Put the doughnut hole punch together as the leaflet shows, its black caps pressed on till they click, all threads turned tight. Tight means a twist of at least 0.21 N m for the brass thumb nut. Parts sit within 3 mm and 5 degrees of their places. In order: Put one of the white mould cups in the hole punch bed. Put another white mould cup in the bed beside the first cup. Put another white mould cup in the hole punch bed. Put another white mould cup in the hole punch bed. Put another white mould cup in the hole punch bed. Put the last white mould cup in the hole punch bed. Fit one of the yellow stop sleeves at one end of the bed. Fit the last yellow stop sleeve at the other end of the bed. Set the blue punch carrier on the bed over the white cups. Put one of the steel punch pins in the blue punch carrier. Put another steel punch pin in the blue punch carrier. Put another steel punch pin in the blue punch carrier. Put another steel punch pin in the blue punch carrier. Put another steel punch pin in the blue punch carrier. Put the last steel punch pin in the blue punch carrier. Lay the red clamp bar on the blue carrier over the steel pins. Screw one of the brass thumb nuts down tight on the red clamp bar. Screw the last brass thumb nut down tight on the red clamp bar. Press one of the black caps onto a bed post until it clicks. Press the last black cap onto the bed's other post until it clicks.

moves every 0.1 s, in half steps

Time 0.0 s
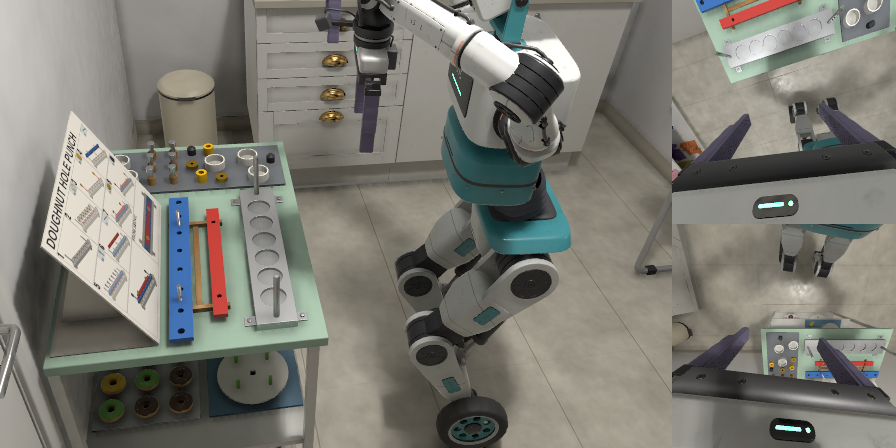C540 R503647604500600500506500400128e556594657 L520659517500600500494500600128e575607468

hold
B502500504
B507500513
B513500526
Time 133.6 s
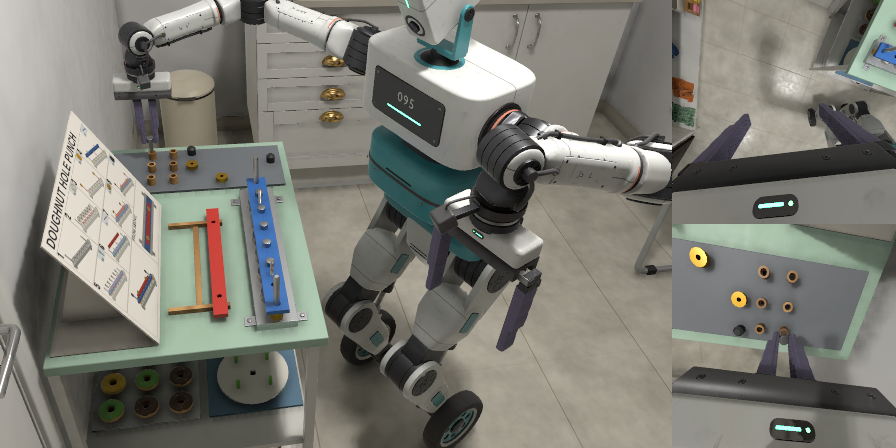C540 R395722597500600500402500480017e456648640 L557667410500600500438500578128e619624444

R538460449e500482496
R551472428e500478491
R559480418e494484483
R563484416e492486477
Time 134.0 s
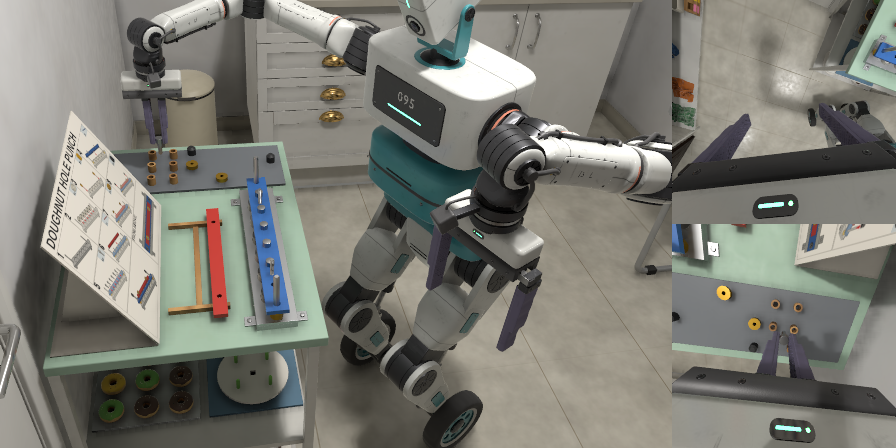C540 R405715583499600501402499480017e456644638 L557667410500600500438500578128e619624444

R563486416e492482473
R562486414e490478465
R560484415
R560484415
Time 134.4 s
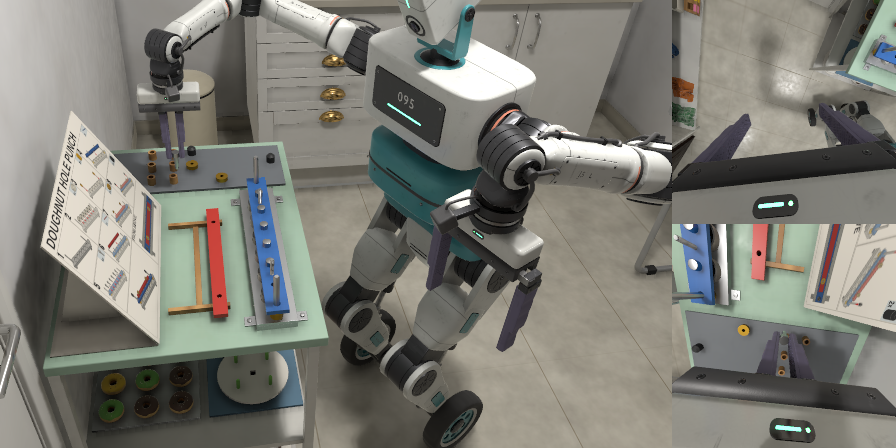C540 R419712564499600501402500480017e453640630 L557667410500600500438500578128e619624444

R563486416
R563486416
R561484417e495474441
R562484414e498472435
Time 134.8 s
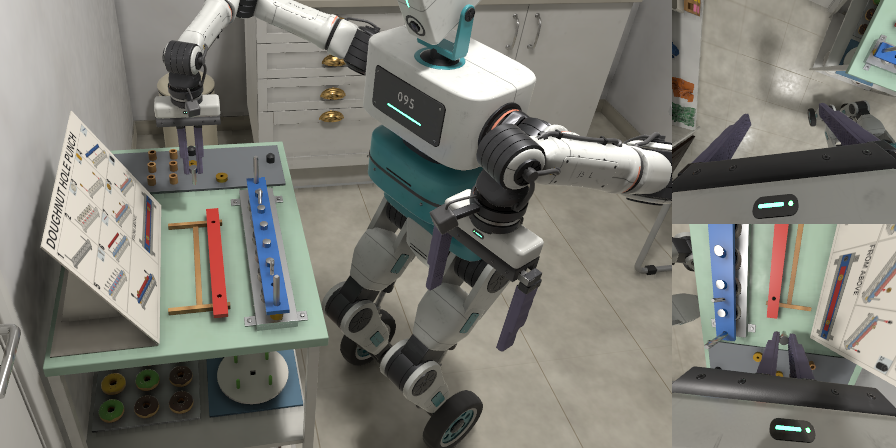C540 R433709545500600501402500480017e451635617 L557667410500600500438500578128e619624444

R562484414e500476429
R560484415e502482428
R561486417e507482429
R563486416e511484424
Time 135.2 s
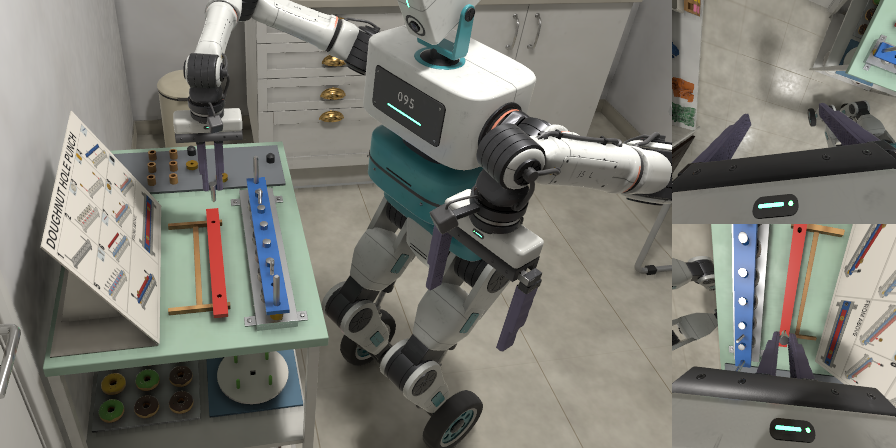C540 R447705526500600501402500480017e452630600 L557667410500600500438500578128e619624444

R562484414e517486422
R560484415e521488422
R561486417e527490419
R561486417e531494420
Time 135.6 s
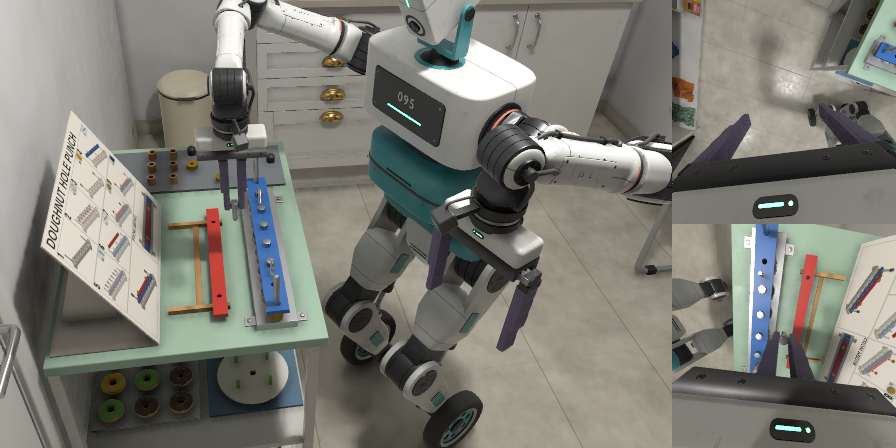C540 R461702507500600501402500480017e457627581 L557667410500600500438500578128e619624444

R562486414e537496419
R562486414e544498423
R559494418
R552516427
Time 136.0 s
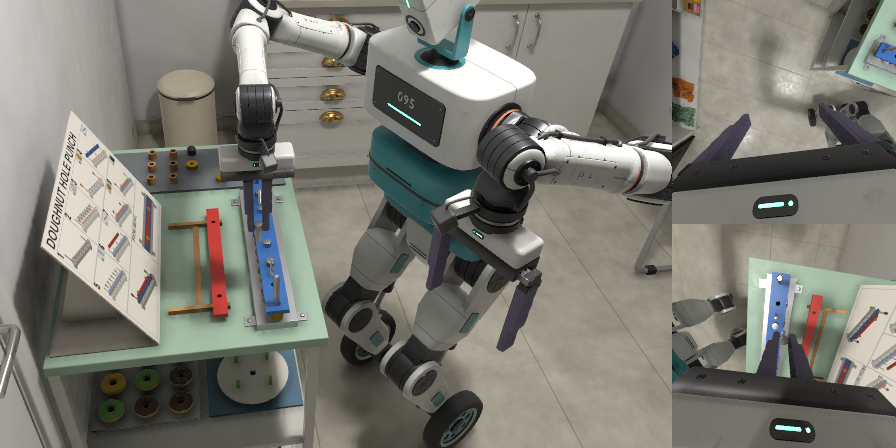C540 R475699488500600501402500480017e467628562 L557667410500600500438500578128e619624444

R543538440
R527552463
R511552482
R504540494
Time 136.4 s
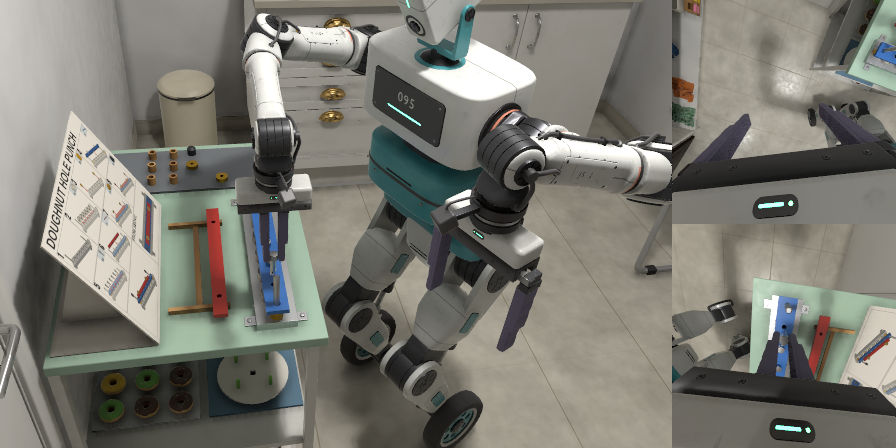C540 R482709479500600501402500480017e472634553 L557667410500600500438500578128e619624444

R500526500
R500514500
R500508500
hold
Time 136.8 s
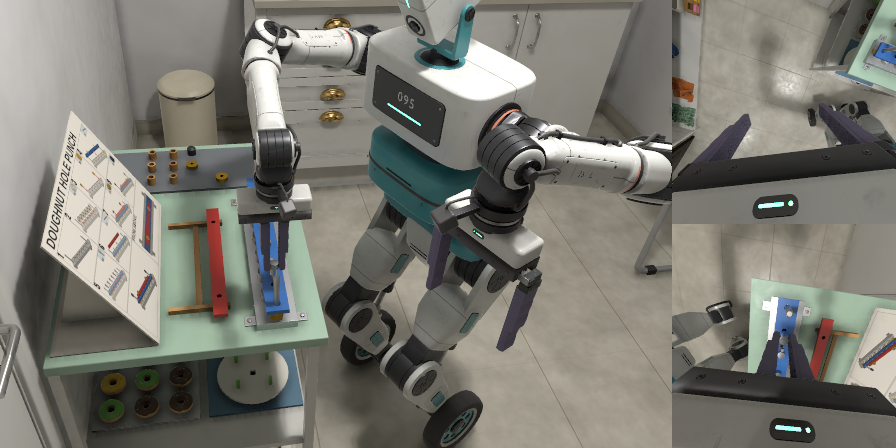C540 R482714479500600500402500480017e472636552 L557667410500600500438500578128e619624444

R500502500
hold
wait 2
R498506501
R498514501
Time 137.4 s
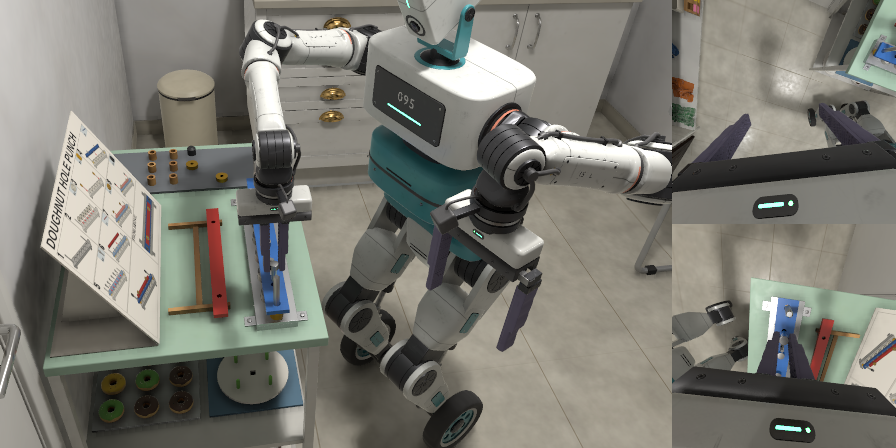C540 R482714479500600500402500480017e471636552 L557667410500600500438500578128e619624444

R498516501
R500516500
R500522500
R500532500
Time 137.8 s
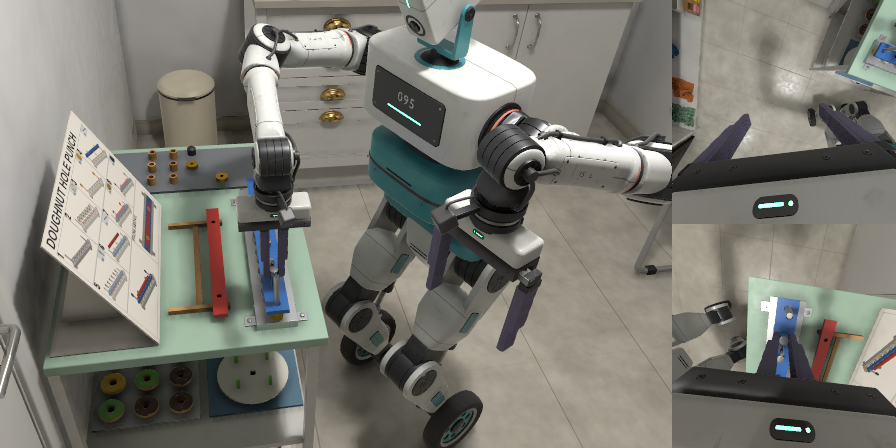C540 R482719479500600500402500480017e471638552 L557667410500600500438500578128e619624444

R500536500
R500532500
R500518500
R500508500
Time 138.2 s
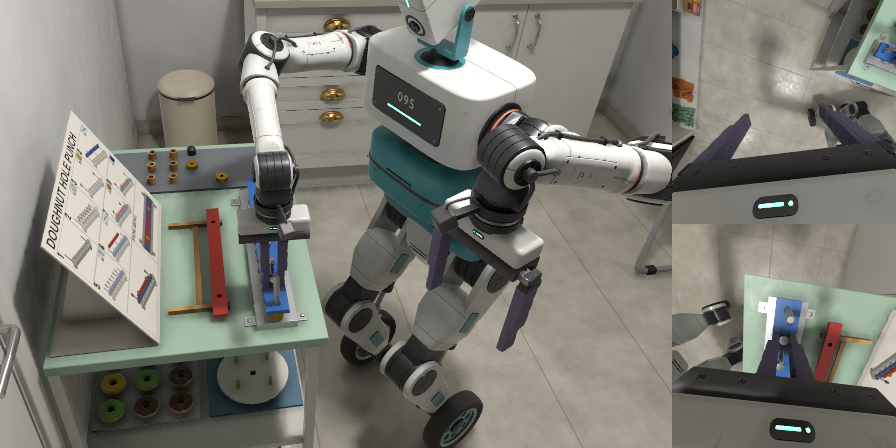C540 R482725479500600500402500480017e470641551 L557667410500600500438500578128e619624444

hold
hold
R500500500500500500513
hold
hold
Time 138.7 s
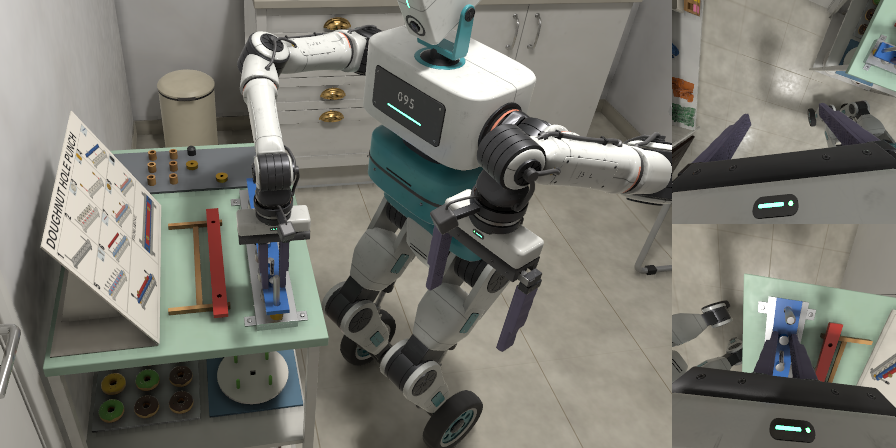C540 R482725479500600500402500480030e470642551 L557667410500600500438500578128e619624444

hold
hold
R500494500
R498484501500500500510
R494458505
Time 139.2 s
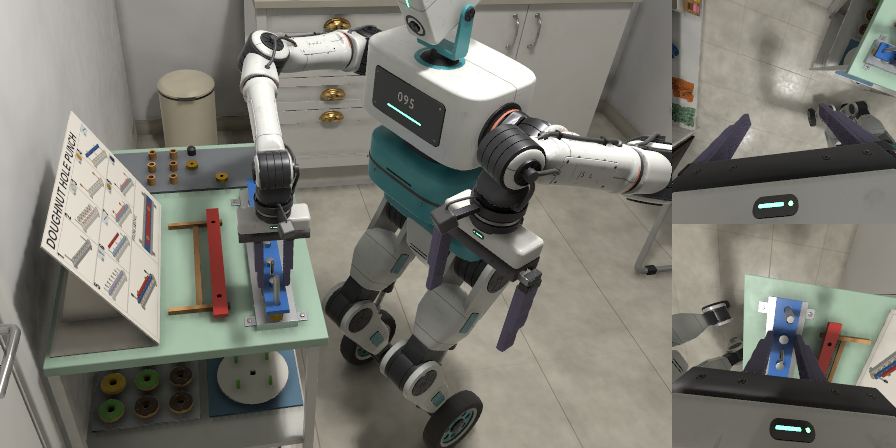C540 R481724479500600500402500480040e470641552 L557667410500600500438500578128e619624444

R486438513
R465442529
R444460546e471470551
R431486556
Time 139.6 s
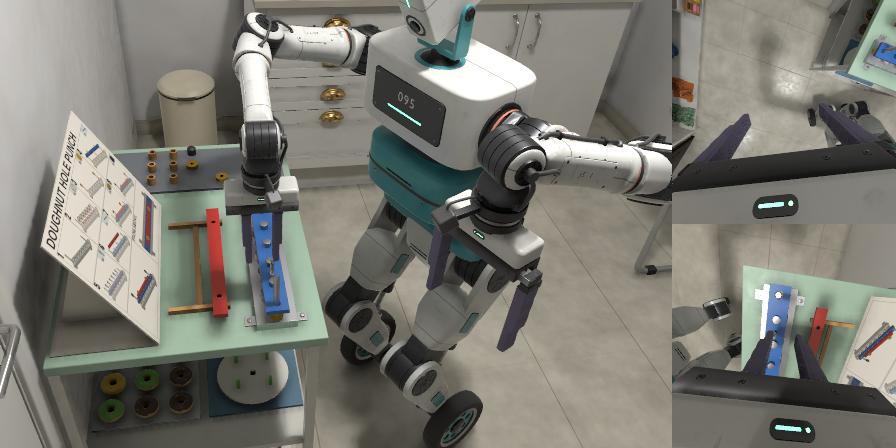C540 R474712485500600500402500480040e466634559 L557667410500600500438500578128e619624444

R427508560
R427518560
R428522558
R436534552500500500500
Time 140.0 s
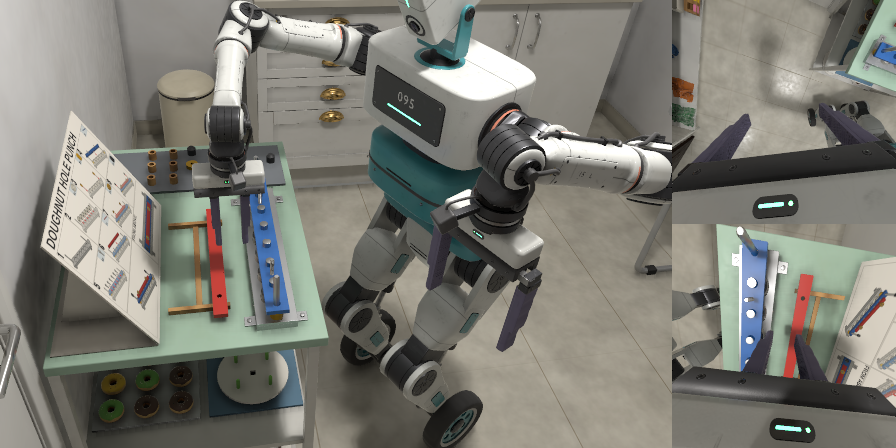C540 R457715499500600500402500480040e458635573 L557667410500600500438500578128e619624444

R448546544
R466548527
R483546515
R494536505
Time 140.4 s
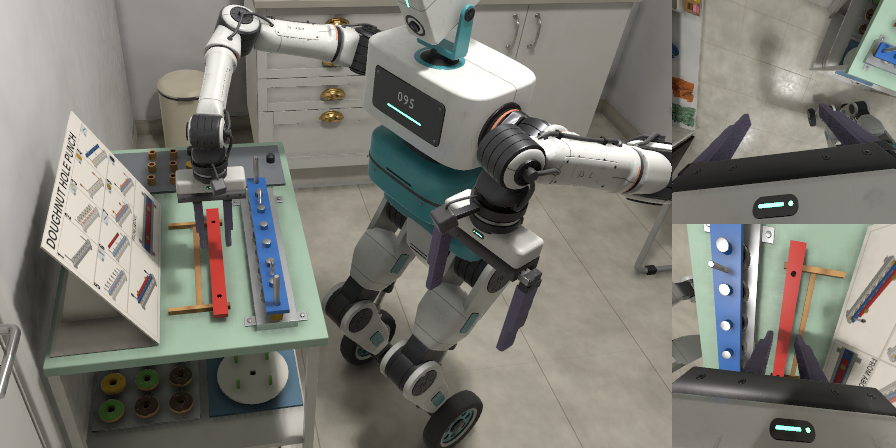C540 R449725505500600500402500480040e454640578 L557667410500600500438500578128e619624444

R498524501
R500510500
R500504500
hold
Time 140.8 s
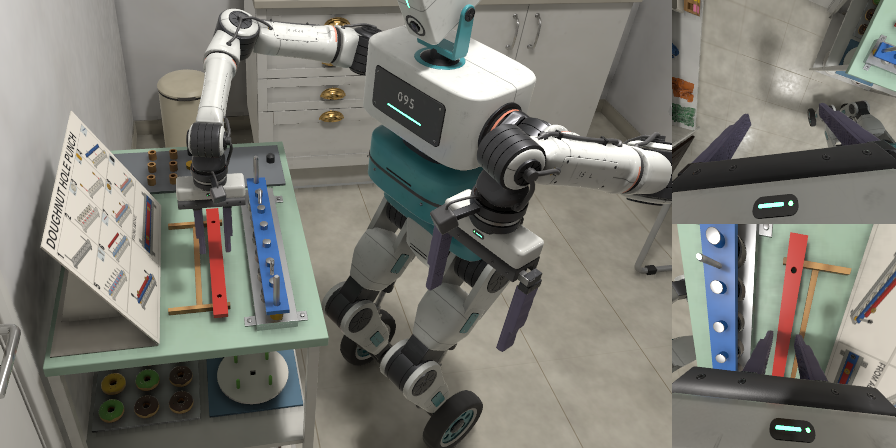C540 R449729505500600500402500480040e453642578 L557667410500600500438500578128e619624444

hold
R500524500
R500546500e500516491
R500538500
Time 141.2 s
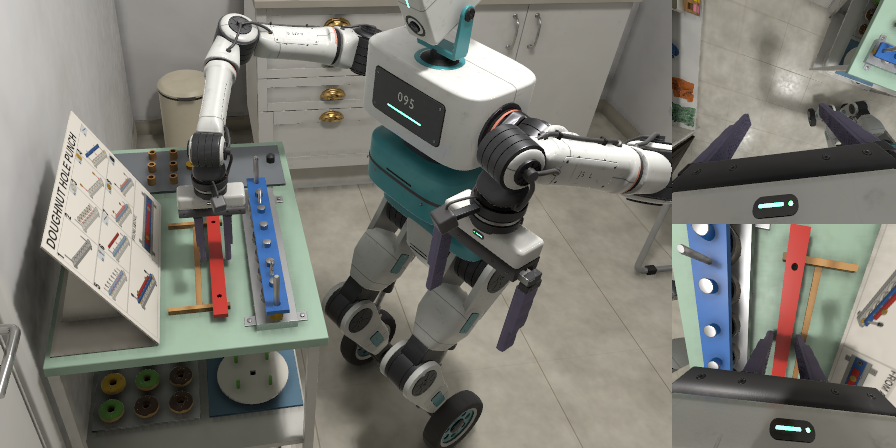C540 R449735506500600500402500480040e453644577 L557667410500600500438500578128e619624444

R502516499
hold
R500502500
hold
R500500500500498500476
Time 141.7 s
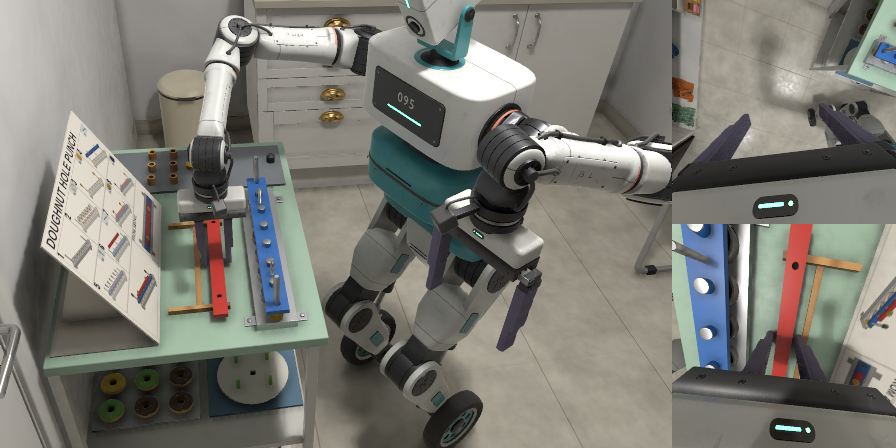C540 R449736505500600500402500480040e453645577 L557667410500600500438500578128e619624444

hold
R500500500500500500500
hold
hold
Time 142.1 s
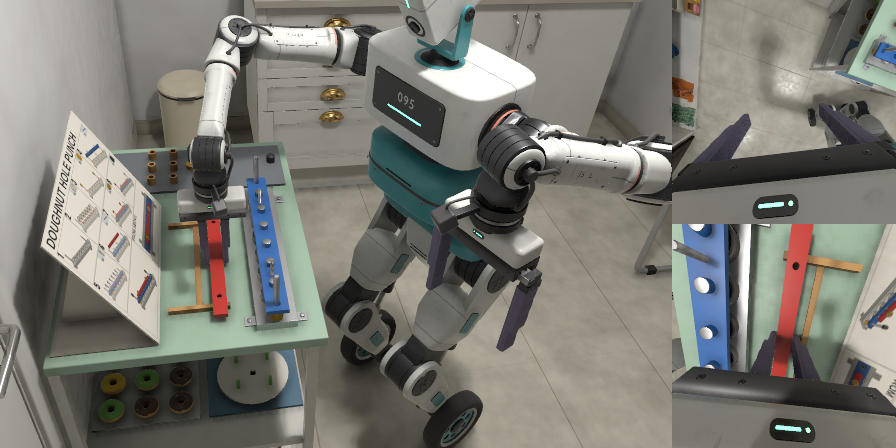C540 R449736505500600500402500479027e453645577 L557667410500600500438500578128e619624444

hold
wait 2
R500488500
R503472501
R515452504
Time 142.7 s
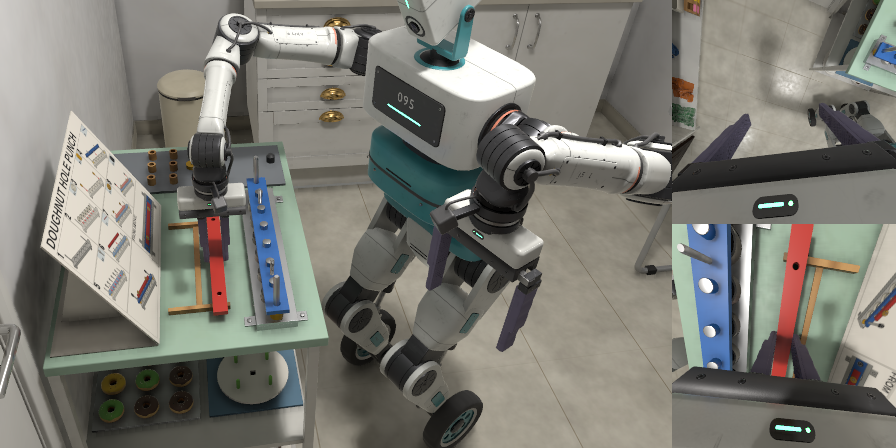C540 R449733505500600500402500479027e453643577 L557667410500600500438500578128e619624444

R531436510
R552430518
R566434524
R572444526
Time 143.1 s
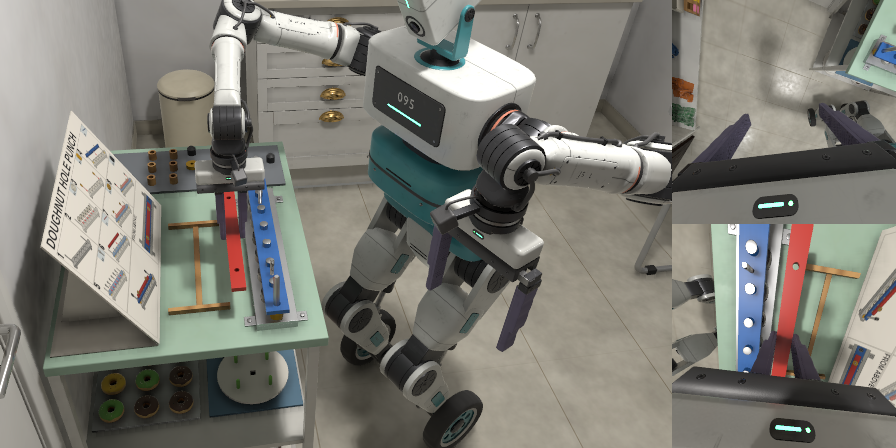C540 R460719509499600499402499479027e454634582 L557667410500600500438500578128e619624444

R569452525
R558464521
R547478516e509476505
R528498509
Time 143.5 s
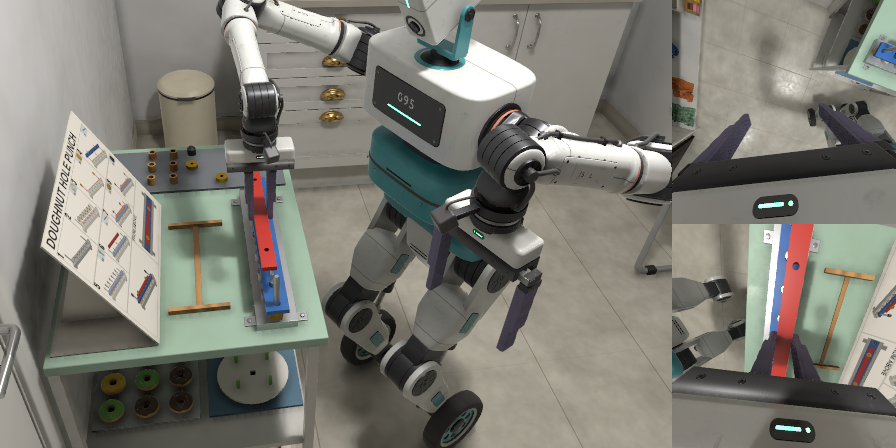C540 R473711514500600500402500479027e456627586 L557667410500600500438500578128e619624444

R512510501
R503514501
R500510500
R500504500
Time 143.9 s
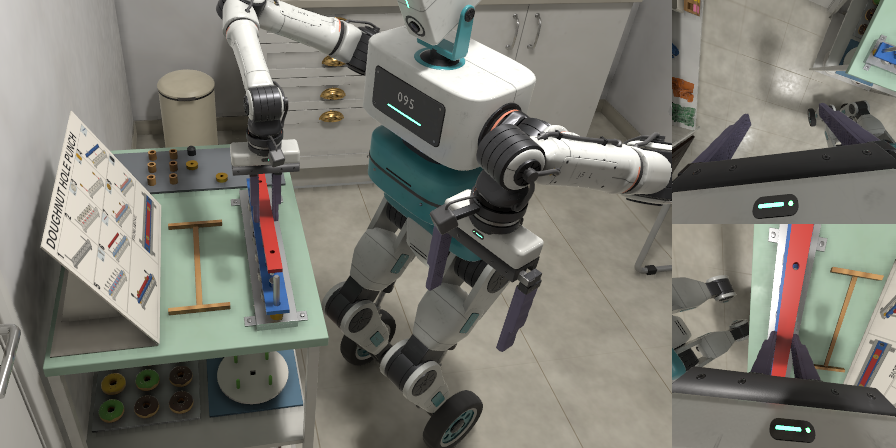C540 R474713514500600500402500479027e456628585 L557667410500600500438500578128e619624444

R500502500
hold
hold
hold
R500506500
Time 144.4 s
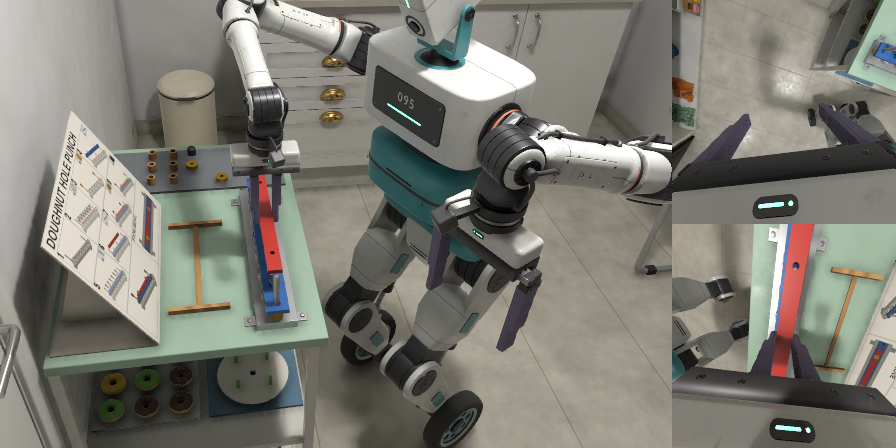C540 R474714514500600500402500479027e456628585 L557667410500600500438500578128e619624444

R498514501
R498516501
R500514500
R500520500
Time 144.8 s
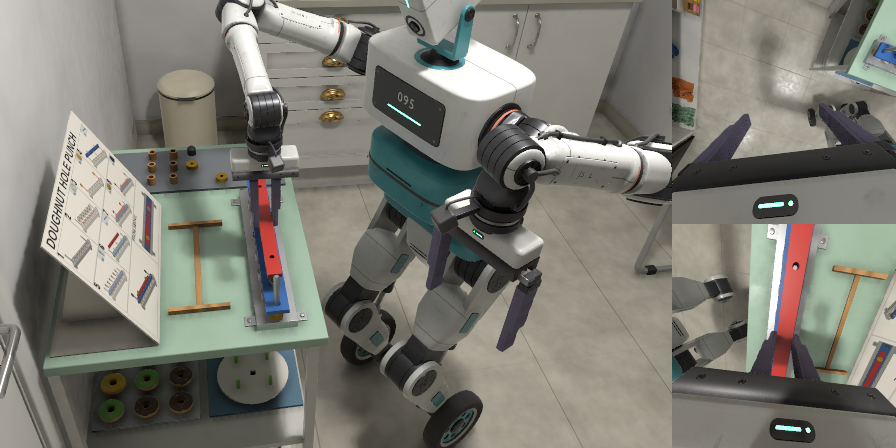C540 R474717514500600500402500480027e455630585 L557667410500600500438500578128e619624444

R500526500
R500526500
R500522500
R500514500
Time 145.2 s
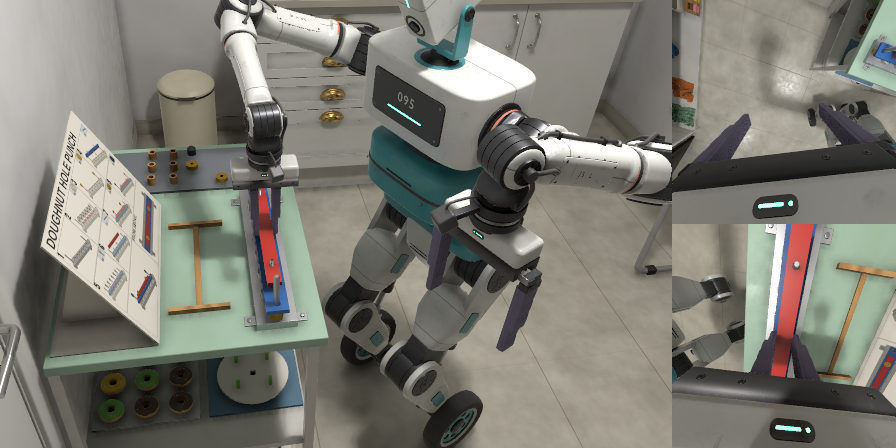C540 R474722515500600500402500479027e454632583 L557667410500600500438500578128e619624444

R502506499
hold
hold
R500504500500502500513
hold
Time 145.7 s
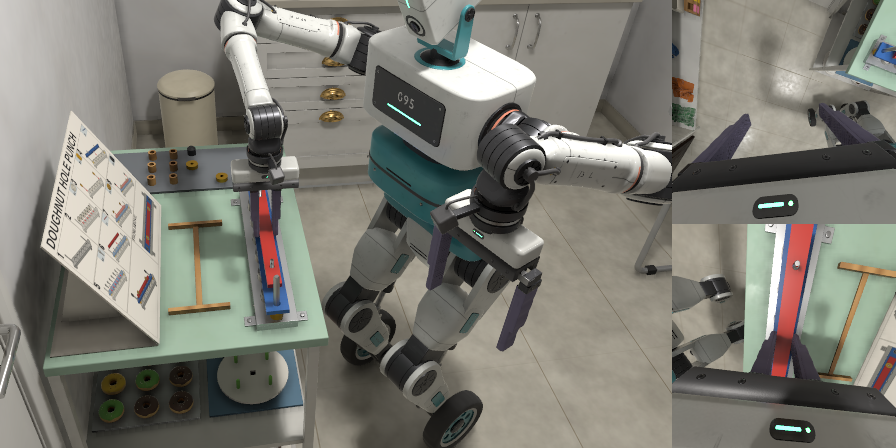C540 R474723514500600500402500480027e454632583 L557667410500600500438500578128e619624444

hold
hold
hold
hold
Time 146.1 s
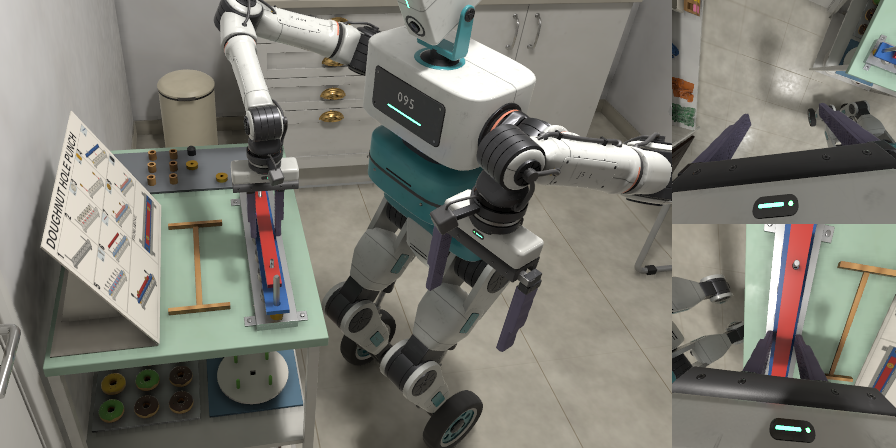C540 R474723514500600500402500480040e454633583 L557667410500600500438500578128e619624444

R500498500
R500492500
R498482501500498500500
R495456509500488500503
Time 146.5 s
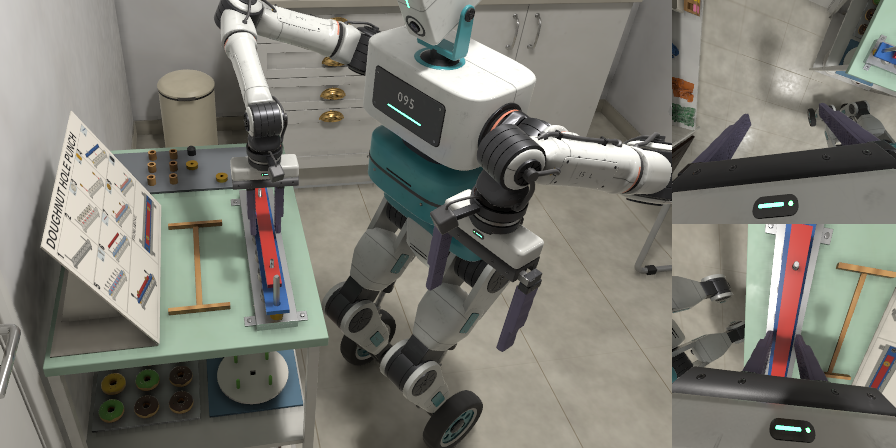C540 R474720515500600500402500478040e454632584 L557667410500600500438500578128e619624444

R487434519500478500500
R470442545500470500500e496480557
R453466570502466499500e489494580
R443496581502466499500e485512591
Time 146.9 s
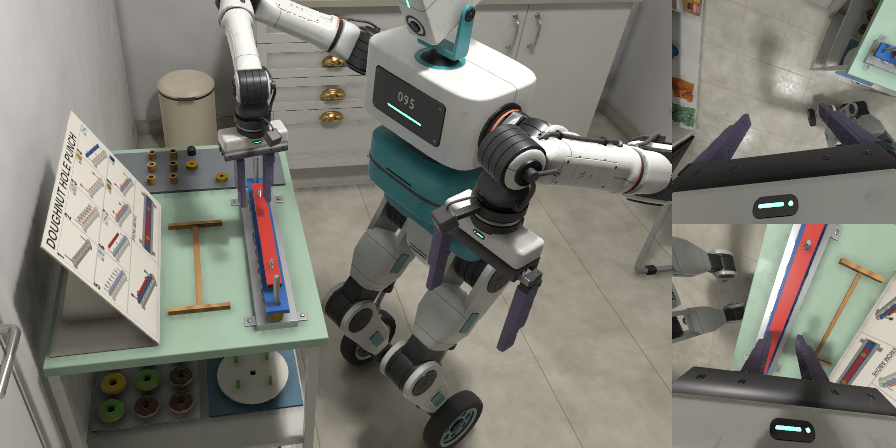C540 R466710526500600500410500456043e453628597 L557667410500600500438500578128e619624444

R442516584500464500500e487524592
R442522584500464500500
R441524587503464501500
R444524588503464501500
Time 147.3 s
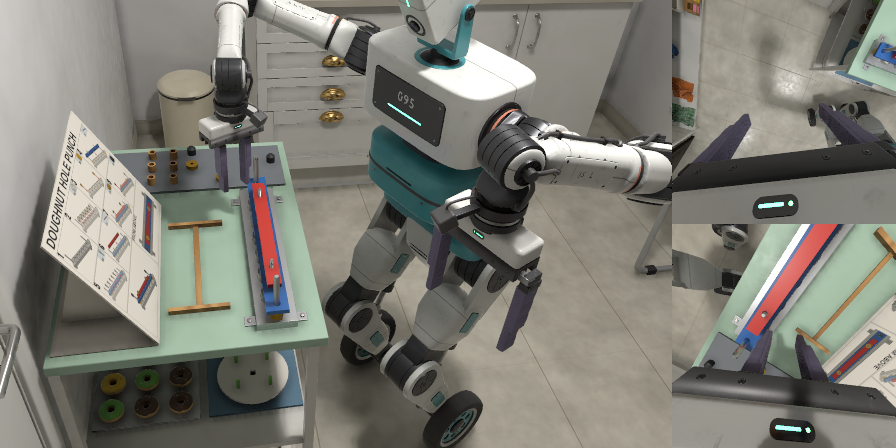C540 R453715546500600500426500433043e451635618 L557667410500600500438500578128e619624444

R448524588500464500500
R452526591500464500500
R460526594503464501500e526530580
R473524590503464501500
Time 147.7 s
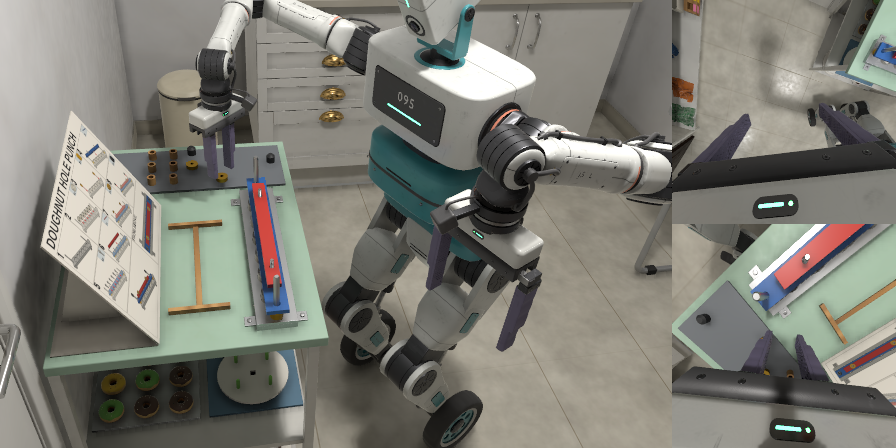C540 R443721566500600499447500415043e456643638 L557667410500600500438500578128e619624444

R485526582501464502500
R493536561501464502500
R494542536502464499500
R497536517502470499500
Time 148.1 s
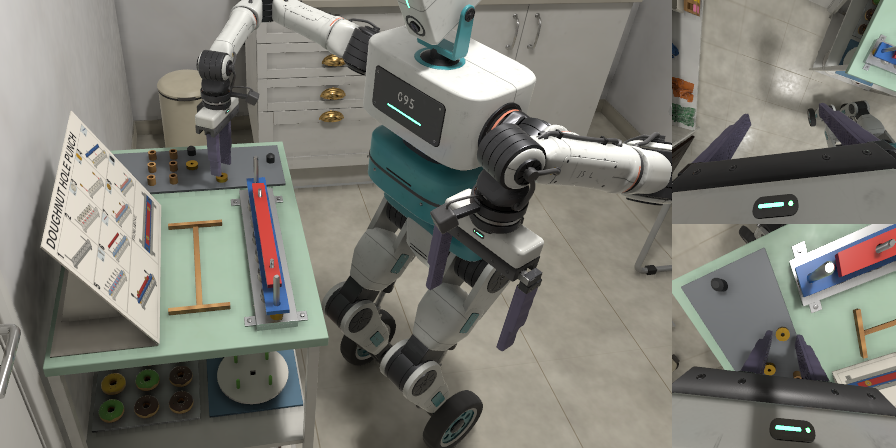C540 R441729578500600500472500404043e461651649 L557667410500600500438500578128e619624444

R501526506503478501500
R500512500501488502500
hold
hold
hold
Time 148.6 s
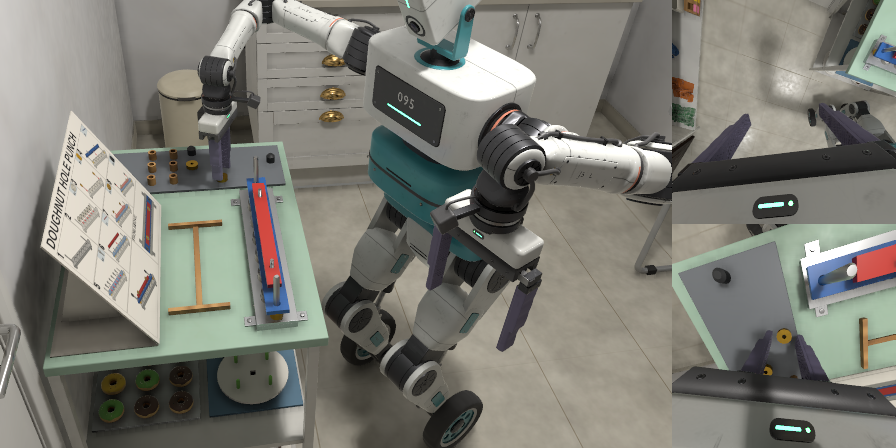C540 R441731578500600500480500402043e461651649 L557667410500600500438500578128e619624444

R500516500
R500530500
R500526500
R500514500
